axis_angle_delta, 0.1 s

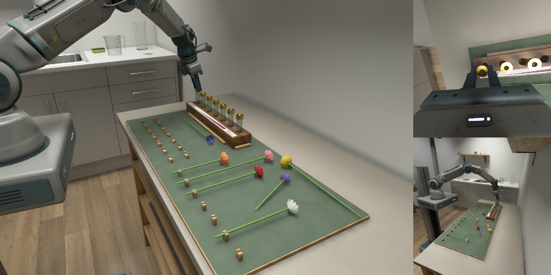R 642 423 946, 27 14 -95, 6 -99 -13, 25. Base. Camera 312 -679 1273, 28 85 -44, 95 -33 -2

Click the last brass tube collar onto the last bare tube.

position: 0.0 0.3 -0.3; rotation: -0.85 0.52 0.00 0.5; gripper: 0.1
base: 0.0 0.0 0.0
